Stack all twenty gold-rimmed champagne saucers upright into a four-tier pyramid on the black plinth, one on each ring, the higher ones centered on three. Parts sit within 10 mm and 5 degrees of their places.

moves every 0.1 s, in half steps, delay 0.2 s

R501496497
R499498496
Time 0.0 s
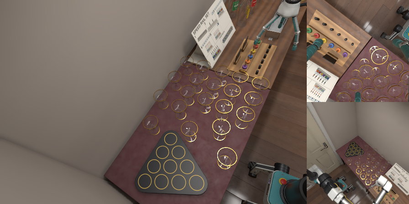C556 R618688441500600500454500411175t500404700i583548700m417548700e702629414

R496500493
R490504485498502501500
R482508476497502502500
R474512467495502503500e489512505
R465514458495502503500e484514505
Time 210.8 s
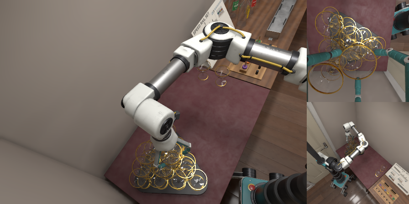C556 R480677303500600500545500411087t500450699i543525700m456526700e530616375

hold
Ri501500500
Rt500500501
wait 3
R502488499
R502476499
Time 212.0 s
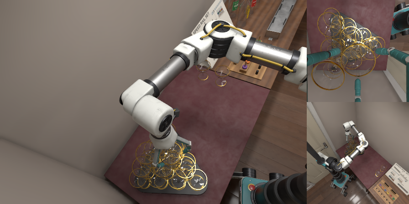C556 R480670304500600500545500411094t500447700i546527700m454527700e531613375

R538464561500508500500
R550488580500510500500
R558512596500510500500
R563530607500510500500
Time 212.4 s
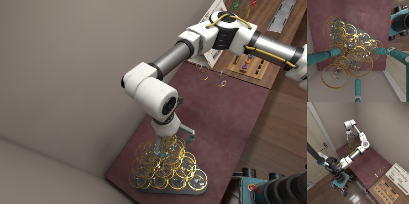C556 R485664313500600500542500409094t500447700i546527700m454527700e537610383

R566540612502512499500
R568544611501512497500e600528590
R567548609501512497500
R566550607502512499500
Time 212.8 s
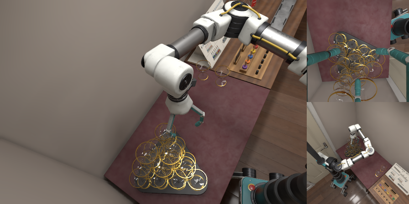C556 R496670333499600500536500407094t500447700i546527700m454527700e553615399

R566556607502512499500
R563556607500512500500
R563560607500514500500
R563560607502514499500
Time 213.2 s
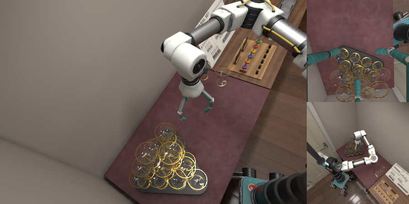C556 R506678350500600500529500404094t500447700i546527700m454527700e567619409

R565560606502512499500
R565558606502512499500
R563560607500512500500
R563560607500512500500
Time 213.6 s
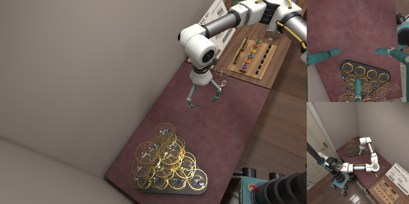C556 R519691372500600500521500402094t500447700i546527700m454527700e593626419

R563560607502512499500
R563558607502512499500
R565558606502512499500
R563558607501512502500
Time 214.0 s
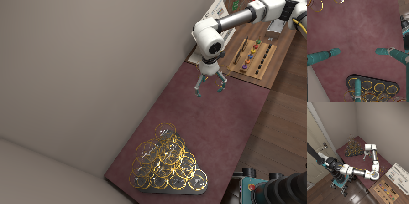C556 R530702391500600499514499401094t500447700i546527700m454527700e613629421

R563560607501512502500
R563560607501514502500
R563560607502514499500
R563558607502512499500
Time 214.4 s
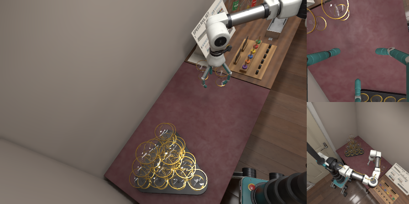C556 R540713410500600499506499400094t500447700i546527700m454527700e629628419

R562558605502512499500
R562556601501512502500
R556550592501512502500
R549544578503510501500
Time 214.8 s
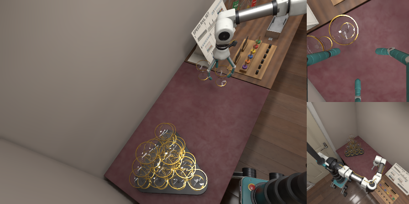C556 R551724429500600499499499400094t500447700i546527700m454527700e636627417

R537532560
R525522541503504501500
R514510522
R507504507500502500500
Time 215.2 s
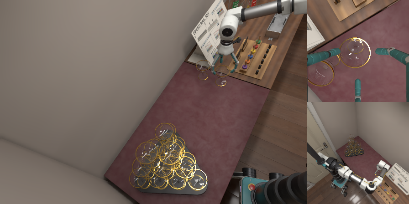C556 R558731442500600500494500400094t500447700i546527700m454527700e639626417

Re503510501
hold
R501496497
hold
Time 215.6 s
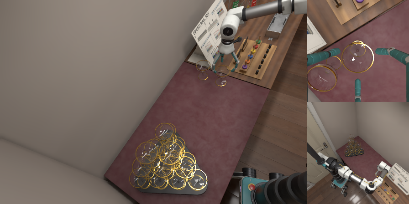C556 R559732443500600500493500400094t500447700i546527700m454527700e639627417

hold
R501510497t500498500i502501500m498501500
R501524497
R501534497i502501500
R501534497
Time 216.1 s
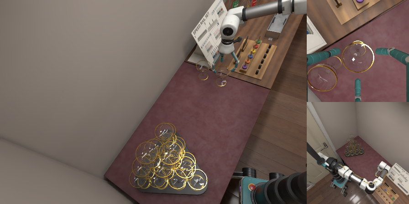C556 R559733443500600500493500400096t500445700i547527700m453527700e638627417

R502526496
R503516498t500499500
hold
R501500497
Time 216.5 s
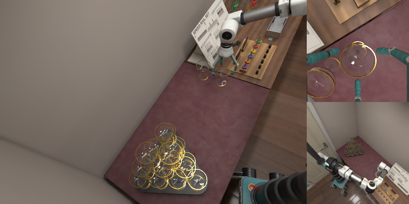C556 R559739443500600500493500400098t500445700i548528700m452527700e636628417

hold
hold
Rt500505500i495497500m505498500
Rt500511500i490494500m510495500
Rt500511500i490494500m510494500
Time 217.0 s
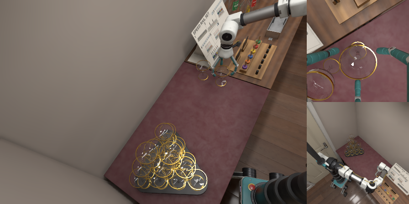C556 R559739443500600500493500400098t500444700i548528700m452527700e636628417

Rt500502500i497498500m504498500
Rt500507499i489494499m511494499
Rt500514498i481489497m519489497
R501494497t500517497i479488496m522487496
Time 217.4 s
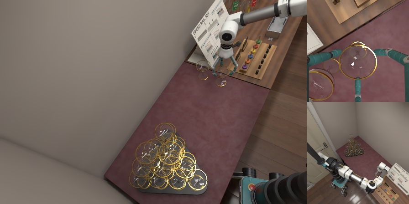C556 R559739443500600500493500400083t500452700i542524700m458524700e636628417

R501490497i479488496
R499478496t500515498
R498464494
R493450486i480487496
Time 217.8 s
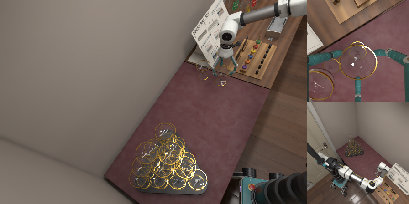C556 R559738443500600500493500400081t500453699i540524699m459524700e637628417

R485438474
R470432455
R457428438
R443428420
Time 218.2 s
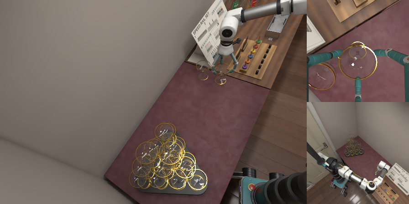C556 R556729439500600500493500400081t500453699i541524699m459524700e638627417

R433428410
R431428402
R428430399
R427430397
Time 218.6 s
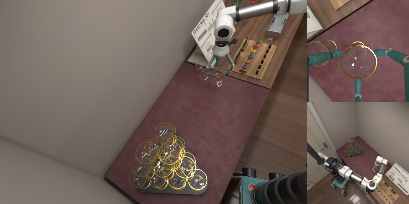C556 R545717425500600500493500400081t500453699i541523699m459524700e633627418

R426430398
R426430398
R426430398
R428430399
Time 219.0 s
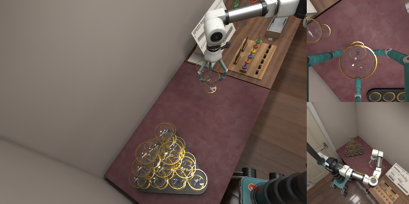C556 R532705408500600500493500400081t500453699i541523699m459524700e620629420

R428430399
R428428399i479489496m522489496
R427430397
R427430397
